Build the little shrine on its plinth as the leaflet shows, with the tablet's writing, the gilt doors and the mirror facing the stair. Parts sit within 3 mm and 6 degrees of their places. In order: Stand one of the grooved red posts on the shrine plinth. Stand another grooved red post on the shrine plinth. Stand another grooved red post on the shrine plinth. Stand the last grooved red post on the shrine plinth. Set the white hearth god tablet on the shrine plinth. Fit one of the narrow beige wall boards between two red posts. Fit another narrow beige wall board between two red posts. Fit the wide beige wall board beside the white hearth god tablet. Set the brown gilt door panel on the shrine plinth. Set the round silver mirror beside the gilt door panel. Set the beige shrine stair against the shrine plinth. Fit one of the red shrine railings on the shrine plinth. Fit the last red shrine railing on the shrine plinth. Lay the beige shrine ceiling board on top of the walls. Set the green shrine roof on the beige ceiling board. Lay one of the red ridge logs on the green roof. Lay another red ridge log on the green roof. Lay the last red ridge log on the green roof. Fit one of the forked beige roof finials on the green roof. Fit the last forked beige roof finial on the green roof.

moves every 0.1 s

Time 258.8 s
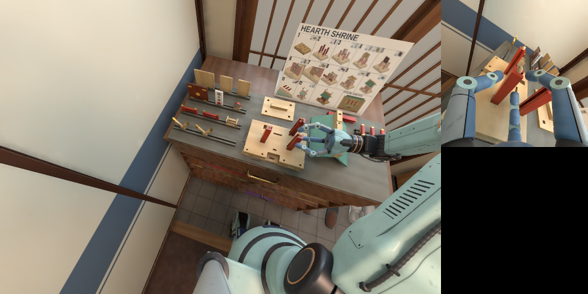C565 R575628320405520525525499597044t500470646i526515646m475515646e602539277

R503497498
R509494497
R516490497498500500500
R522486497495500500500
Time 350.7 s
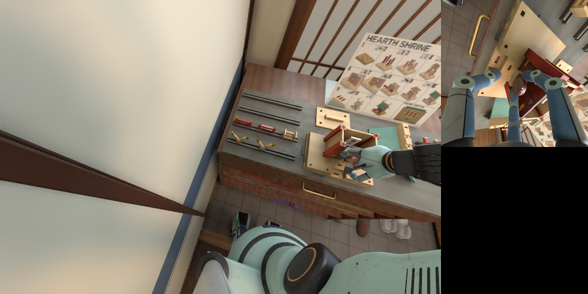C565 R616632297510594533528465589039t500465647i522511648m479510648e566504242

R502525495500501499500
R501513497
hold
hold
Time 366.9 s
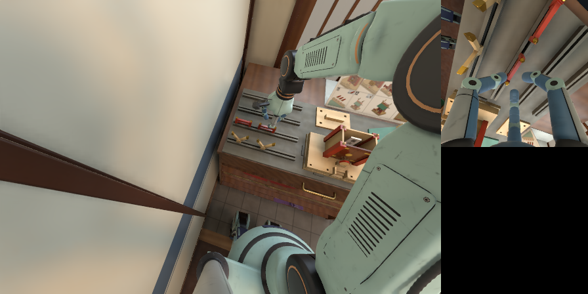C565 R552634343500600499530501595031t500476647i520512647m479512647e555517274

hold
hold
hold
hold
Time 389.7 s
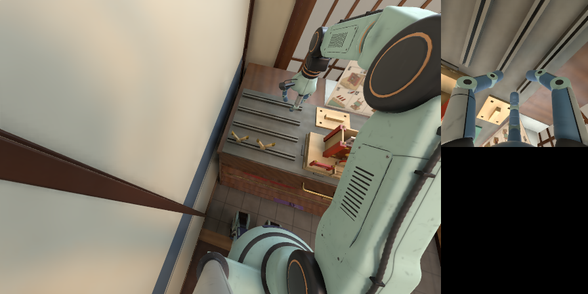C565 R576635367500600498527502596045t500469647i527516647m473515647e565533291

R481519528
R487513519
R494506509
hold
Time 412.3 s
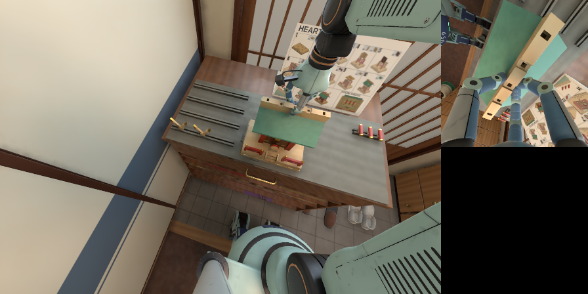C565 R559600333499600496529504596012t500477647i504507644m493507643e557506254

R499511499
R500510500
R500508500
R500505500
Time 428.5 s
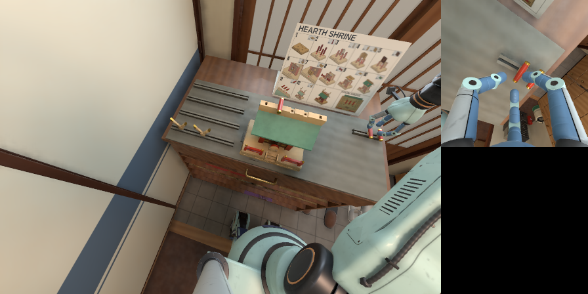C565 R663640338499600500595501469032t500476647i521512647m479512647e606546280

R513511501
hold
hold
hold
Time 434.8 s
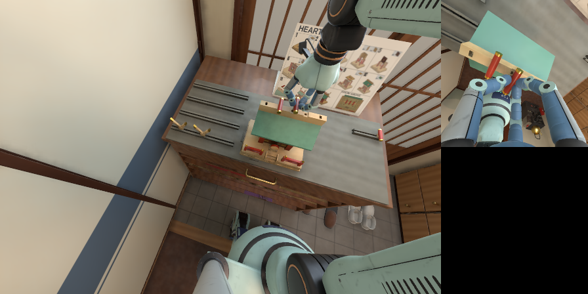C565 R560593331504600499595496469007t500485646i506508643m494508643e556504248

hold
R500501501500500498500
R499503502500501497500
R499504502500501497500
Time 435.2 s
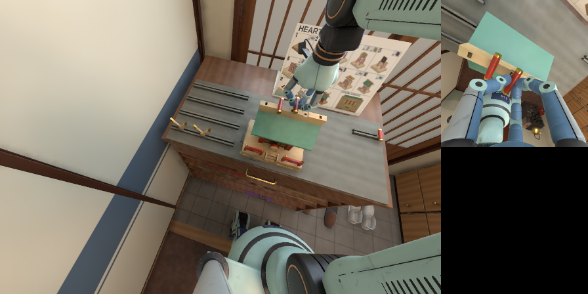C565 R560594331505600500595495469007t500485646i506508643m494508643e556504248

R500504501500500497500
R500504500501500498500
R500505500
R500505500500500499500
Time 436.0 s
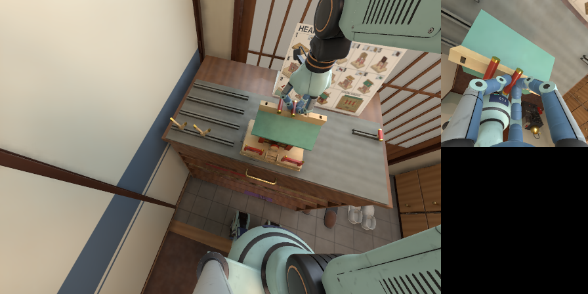C565 R560598331509600500594491468007t500485646i506508643m494508643e556505249

hold
hold
Rt500513493i491491493m509491493
Rt500504497i500496498m500496498
Rt500494500i510502502m490502502
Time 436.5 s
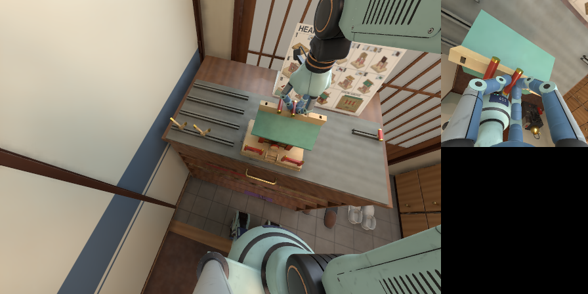C565 R560598331509600500594492468008t500485645i507508643m494508643e556505250

Rt500491501i514504503m486505503
Rt500491502i515505504m485505504
Rt500491502i511503503m489503503
R499501500t500491502i504501501m496501501
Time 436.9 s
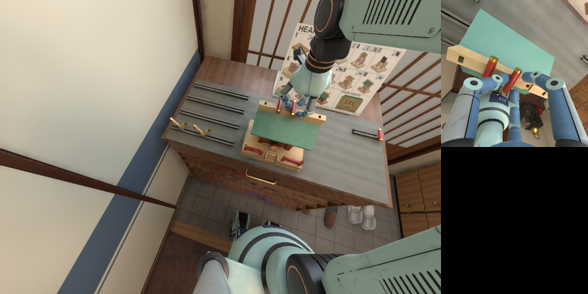C565 R560598331509600500594492468030t500480645i522512647m479512647e556505250

Rt500491502
Rt500492503i499500500m501500500
Rt500492503
hold
R499501500
Rt500493503
hold
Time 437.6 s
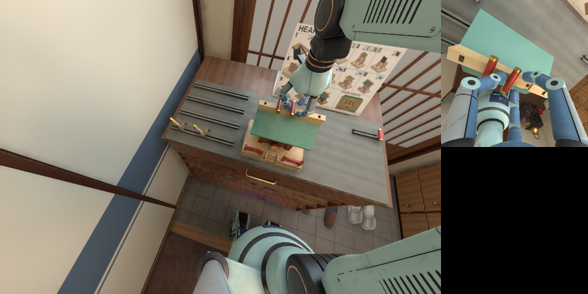C565 R560598331509600500594492468033t500475646i521512647m479512647e556505249

R500498500
R499491501
R509485501t500499501
R527482500499500501500t500504499
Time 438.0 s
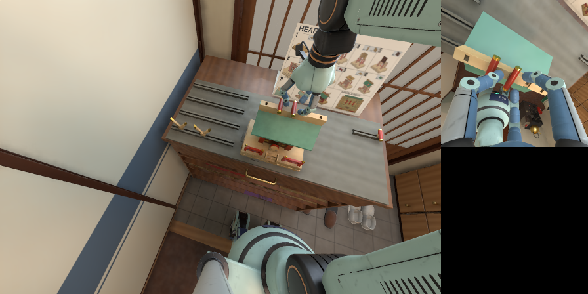C565 R560595331509600500595492468036t500470649i521512647m479512647e556504248

R542488500t500506498
R549501502499500501500
R550511502498500501500
R549516502
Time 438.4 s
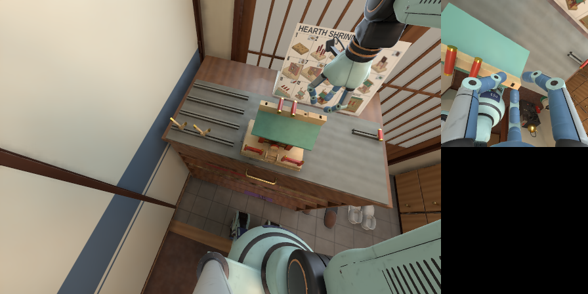C565 R581593332506600498595493469032t500476647i521512647m479512647e560506251

R548519501499500501500
R548521501
R547524502500500500500
R547525502500500500500
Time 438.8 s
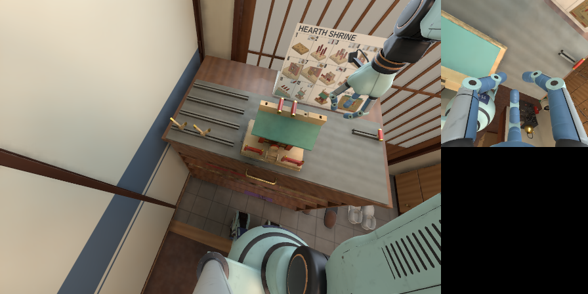C565 R602603333504600497595495468032t500476647i521512647m479512647e567510259

R547524501500500501500
R547524501
R546525501
R546525502501499500500
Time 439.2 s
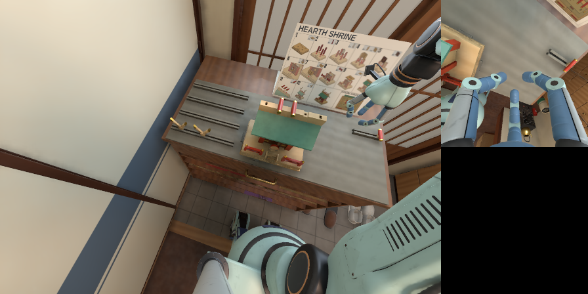C565 R623614333503600497595496468032t500476647i521512647m479512647e578517267

R546524502501499501500
R546524501
R547524501501500500500
R546524502501500500500
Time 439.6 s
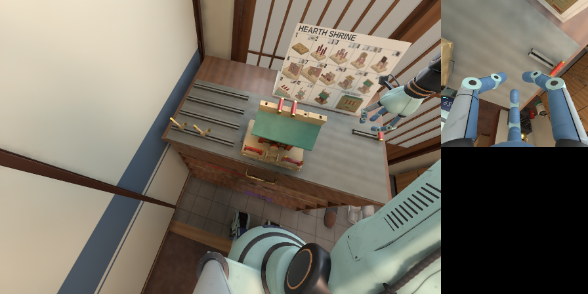C565 R643624334501600498595499469032t500476647i521512647m479512647e591527273

R547525502501500500500
R546524502502500500500
R547524501
R546524501
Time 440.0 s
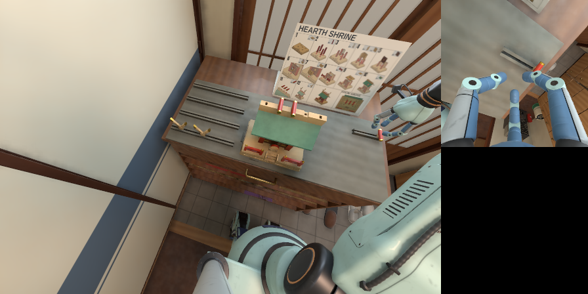C565 R664635335500600499595500469032t500476647i521512647m479512647e605542278

R538522502501500500500
R527516502502500500500
R515509501
R505504500
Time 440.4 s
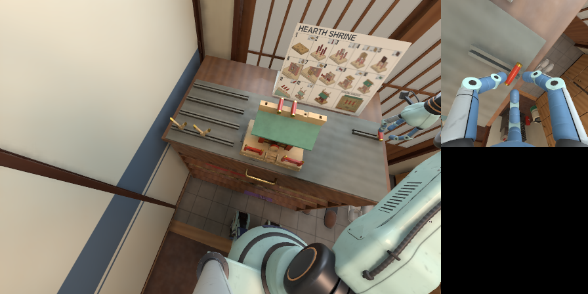C565 R676642335499600501595501469032t500476647i521512647m479512647e614555279

hold
hold
hold
hold
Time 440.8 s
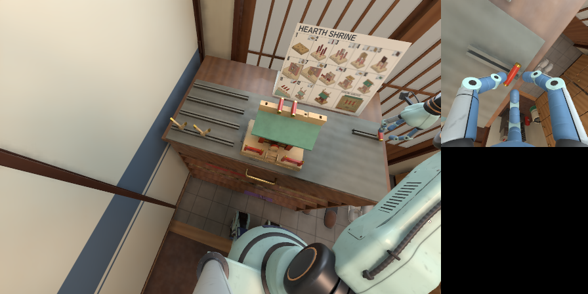C565 R676642335500600501595501469032t500476647i521512647m479512647e614555279

R500506500t500498500i501501500m499501500
R499513500
R499515500501499499500
R500513500m499500500
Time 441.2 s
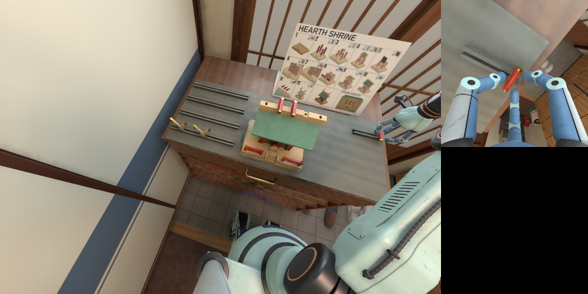C565 R676647335500600502595500470035t500474647i522513647m478513647e614556280

R500507500500500500500
hold
hold
hold
Rt500505500i495497500m505497500
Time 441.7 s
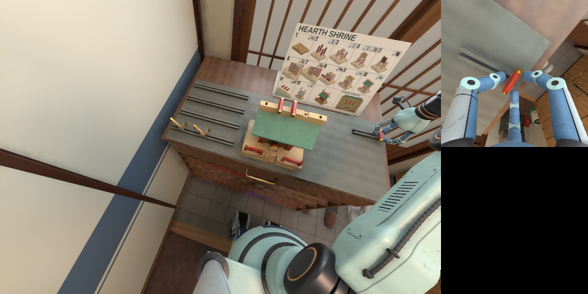C565 R676649335500600501595500470035t500474647i522513647m478513647e614557280

hold
Rt500505500i495497500m505497500
Rt500505500i494497500m505497500
Rt500505500i495497500m505497500
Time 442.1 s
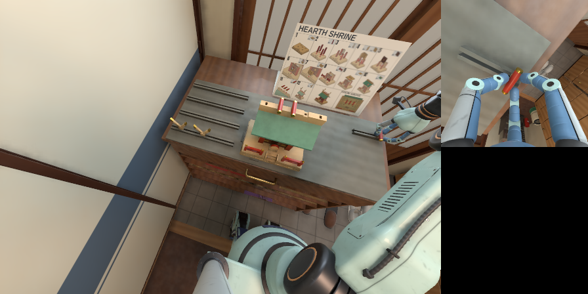C565 R676649335500600501595500470021t500481647i516509647m484509647e614557280

Rt500505500i494497500m505497500
Rt500501499i494496499m505497499
Rt500506497i492495496m507496496
Rt500513494i487491491m513491492
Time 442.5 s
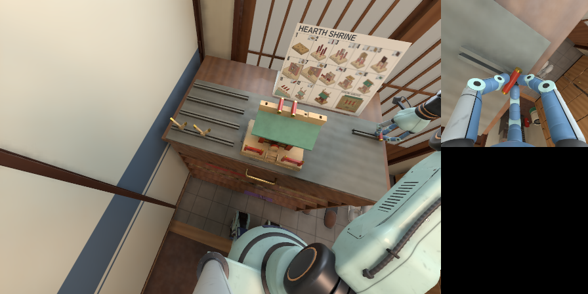C565 R676649335500600501595500470012t500482647i509507646m490507646e614557280

Rt500518491i483488487m517489488
Ri485489489
Rm513490490
hold
Rt500516492
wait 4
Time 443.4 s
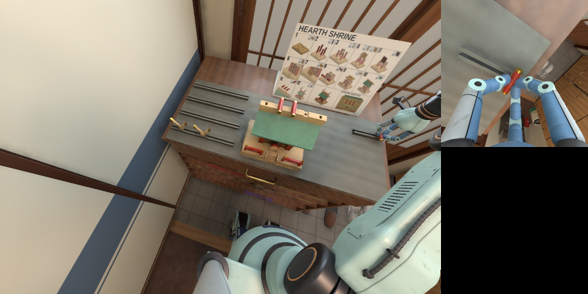C565 R676649335500600501595500470006t500484646i505507644m494506644e614557280

R500496500
R500489500
R491482499
R475478498
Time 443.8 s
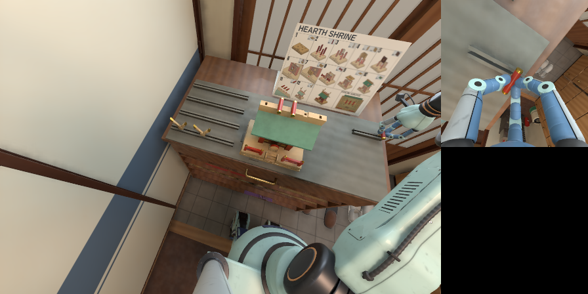C565 R673643335500600502595500470006t500484646i505507644m494506644e612553279

R462475497499500500500
R455474496
R453474497
R453474497
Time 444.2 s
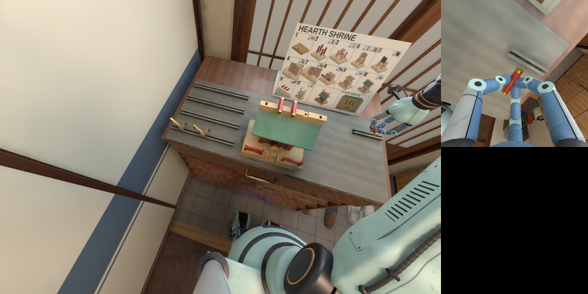C565 R654632333501600501595499470006t500484646i505507644m494506644e600535276

R453474497499500501500
R452474497
R452474497499500500500
R453474497
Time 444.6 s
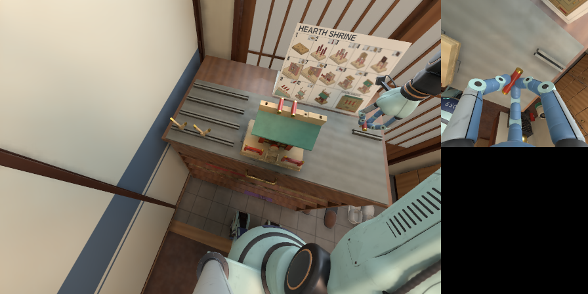C565 R633620332502600500595499470006t500484646i505507644m494506644e586522270

R452474497
R453474497499500501500
R453474497
R453474497499500500500
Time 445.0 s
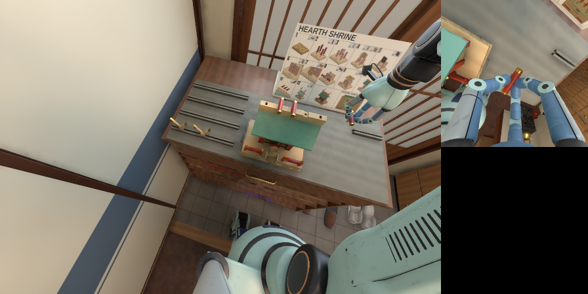C565 R612609330502600500595498470006t500484646i505507644m494506644e573512262

R453474498
R453474498
R453474497
R452474497500501500500
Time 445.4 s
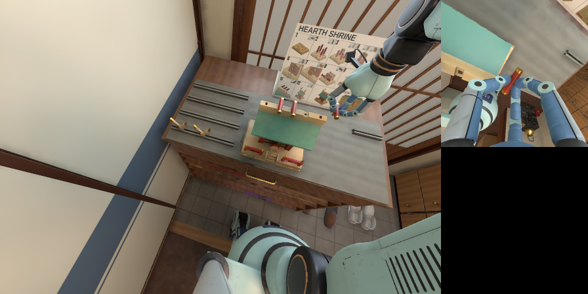C565 R591597329503600499595497470006t500484646i505507644m494506644e563506252

R452478498
R450485497500500500500
R458494498
R472502499
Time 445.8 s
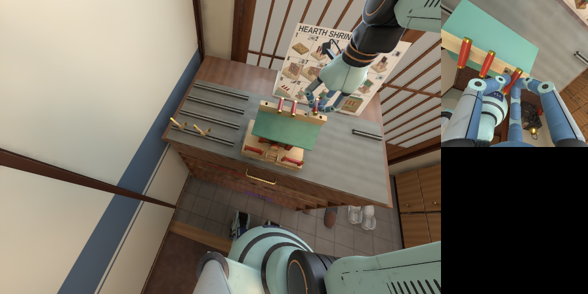C565 R573592328504600500595496470006t500484646i505507644m494506644e558503245

R487506500
hold
hold
hold
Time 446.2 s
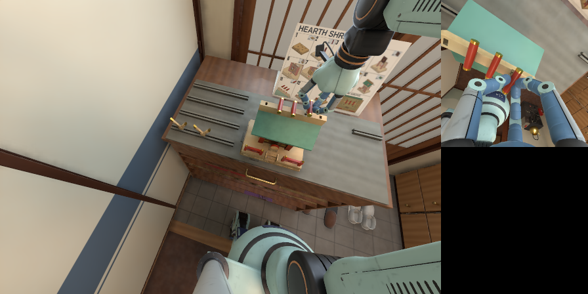C565 R570593328503600500595497470006t500484646i505507644m494506644e558504245

hold
hold
R500503500500500499500
R501506500
R501507500
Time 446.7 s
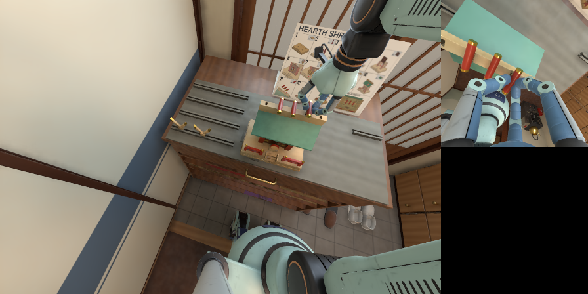C565 R570595328504600500595496470006t500484646i505507644m494506644e558504246

R500506500
R500506500
R500506500
R500506500
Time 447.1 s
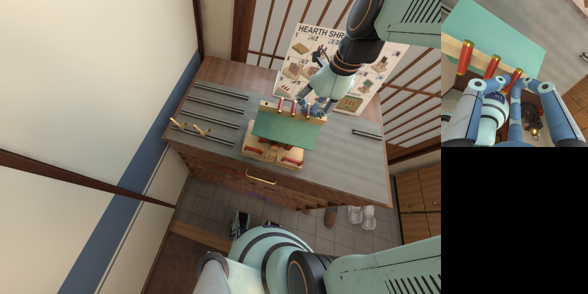C565 R570598328504600500595496470006t500484646i505507644m494506644e558504247

R500505500
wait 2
Rm513490491
Rt500510495i494493495m507493495
Rt500500498i506500500m495500500
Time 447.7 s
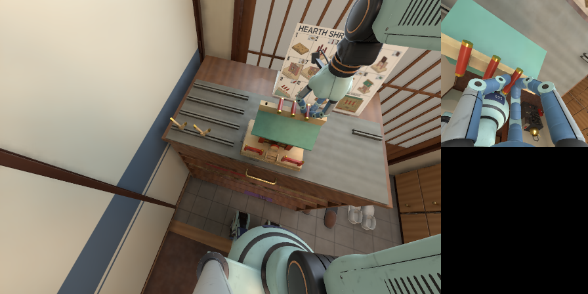C565 R570598328504600500595496470006t500484646i505507644m493506644e558504247

Rt500493501i514505503m487505503
Rt500492501i516505503m485506503
Rt500492501i516505503m485506503
Rt500492501i507503501m494503501
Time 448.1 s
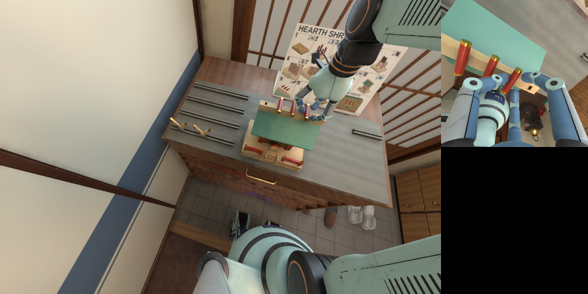C565 R570598328504600500595496470031t500478645i522512647m478512647e558504247

Ri501501500m499500500
Rt500495502
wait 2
R499501500t500496502
hold
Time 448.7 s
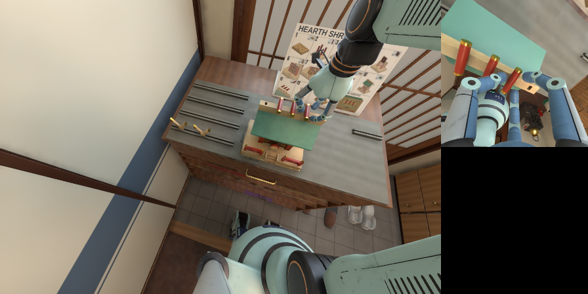C565 R570598328504600500595496470032t500476646i521512646m479512646e558504247

R499500500t500496502
R499499500
R499493500
R497487500500498499500
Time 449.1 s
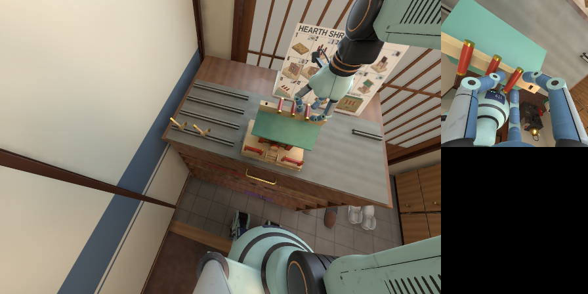C565 R570597328504600500595496470035t500473648i521512646m479512646e558504246

R489486501500488500500t500502499
R481489502499478500500t500503499
R476494502499473500500t500503499
R475499502499472501500
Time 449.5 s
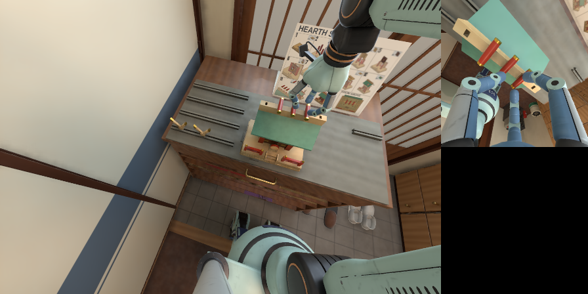C565 R563592328504600500600496497033t500475647i521512646m479512646e556503245

R476500502499471501500
R476500502499471501500t500501500
R475500502499472501500
R475500502498471501500
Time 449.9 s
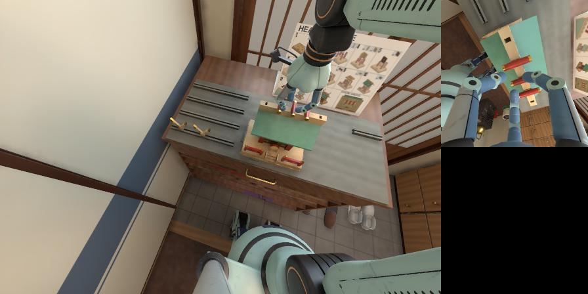C565 R552592329504600500592497540032t500476647i521512646m479512646e555503245

R476500502498471501500
R475501502499471501500
R475502502500472501500
R475503502499472501500
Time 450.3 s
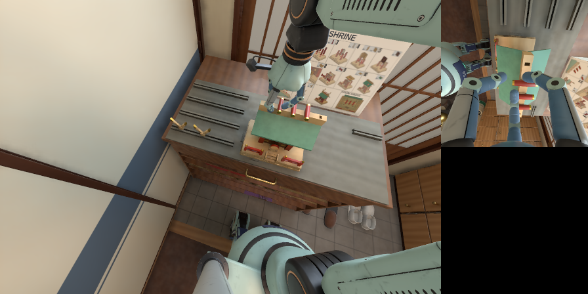C565 R541593330503600500566498575032t500476647i521512646m479512646e553504247

R476505502499471501500
R475507502499471501500
R475508502499472501500
R475508502499471501500
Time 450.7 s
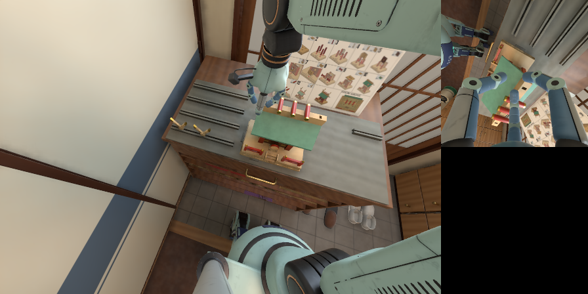C565 R530595331502600500528500596032t500476647i521512646m479512646e551505251

R476513502500471501500
R475518502500471501500
R475522502499472500500
R475524503500472500500
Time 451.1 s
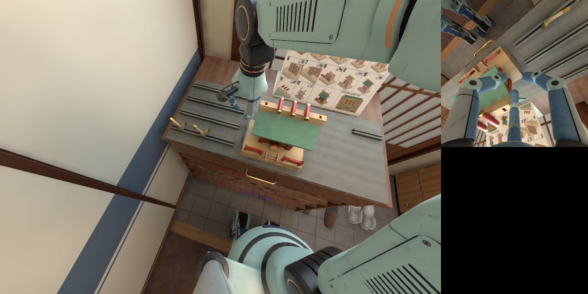C565 R519603331502600500484501599032t500476647i521512646m479512646e547507256

R476524502500472501500
R475524502499471501500
R475524502499471501500
R475524502500472501500
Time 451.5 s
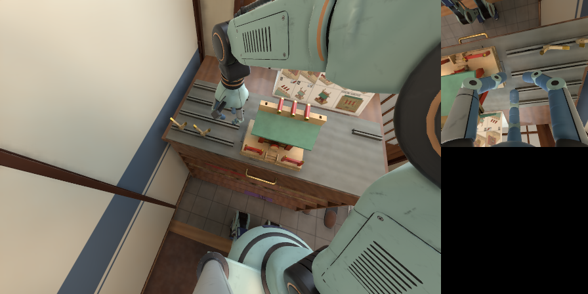C565 R509612332502600499448501586032t500476647i521512646m479512646e541511263

R476524502500472501500
R475524502500471501500
R476523502500472501500
R477522502500473501500
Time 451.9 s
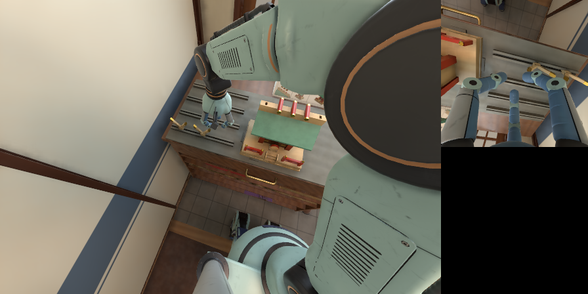C565 R497624333501600500414501551032t500476647i521512646m479512646e535516269

R482517501500479501500
R488512501500486501500
hold
R499501500500498500500
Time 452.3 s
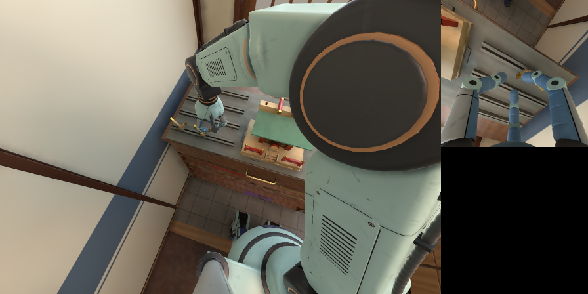C565 R491629334500600500405500531032t500476647i521512646m479512646e532519272

hold
hold
hold
R497507500t500503499i497498499m503499499
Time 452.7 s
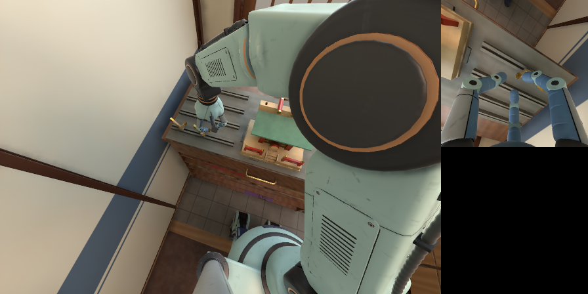C565 R491629333500600500405500530032t500476647i521512646m479512646e531519272

R494515501500499500500t500507497i493496497m507496497
R490523503500498500500t500502499i498499499m502499499
R488529504500497500500t500498501i501501501m499501501
R487531503500497500500
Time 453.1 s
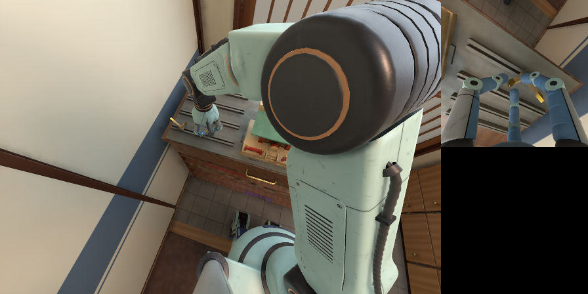C565 R487641335500600499404501527027t500478646i518511646m482511646e527524277

R488529503
R491522502500499500500
R495513501
R498505500
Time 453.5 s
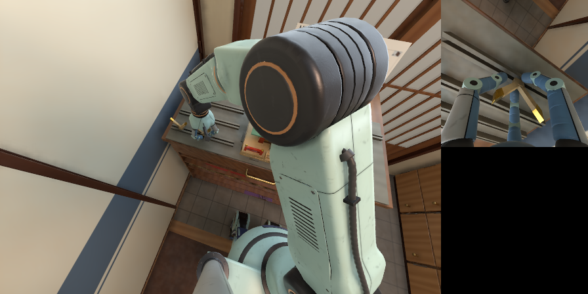C565 R484649335501600499403501526029t500477647i519511646m481511646e523529282

R499502500
hold
hold
Ri497498501m503498501
hold
